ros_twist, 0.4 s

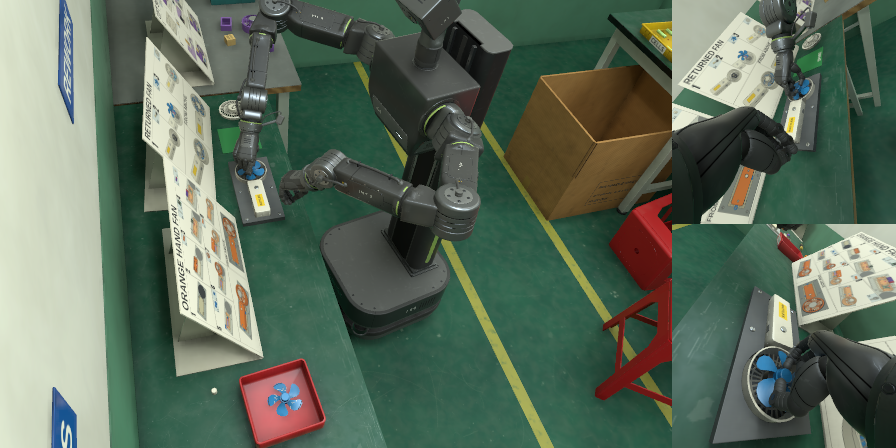R 502 -100 27, 1 0 -100, 57 82 1, 7, tips 14 25 89, 15 51 90, 5 37 53, -8 36 47, -19 35 43. L 462 120 124, 0 0 -100, -50 87 0, 0, tips 12 -41 100, 21 -39 103, 3 -42 105, -10 -42 102, -24 -44 92. Base. Camera 872 952 1169, -35 -53 -77, -89 44 9

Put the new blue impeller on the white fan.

right_twist: {linear: {x: 0.000, y: -0.001, z: 0.012}, angular: {x: 0.00, y: 0.00, z: 0.02}}
right_gripper: {position: 0.010}
right_thumb: {thumb_x: -0.002, thumb_y: -0.022, thumb_z: 0.005}
right_index: {index_x: -0.002, index_y: 0.023, index_z: 0.004}
right_middle: {middle_x: 0.000, middle_y: 0.000, middle_z: 0.000}
right_ring: {ring_x: 0.000, ring_y: 0.000, ring_z: 0.000}
right_little: {little_x: 0.000, little_y: 0.000, little_z: 0.000}
left_twist: {linear: {x: 0.001, y: 0.000, z: -0.001}, angular: {x: 0.00, y: 0.00, z: 0.00}}
left_gripper: {position: 0.000}
left_thumb: {thumb_x: 0.000, thumb_y: 0.000, thumb_z: 0.000}
left_index: {index_x: 0.000, index_y: 0.000, index_z: 0.000}
left_middle: {middle_x: 0.000, middle_y: 0.000, middle_z: 0.000}
left_ring: {ring_x: 0.000, ring_y: 0.000, ring_z: 0.000}
left_little: {little_x: 0.000, little_y: 0.000, little_z: 0.000}
cmd_vel: {linear: {x: 0.000, y: 0.000}, angular: {z: 0.000}}
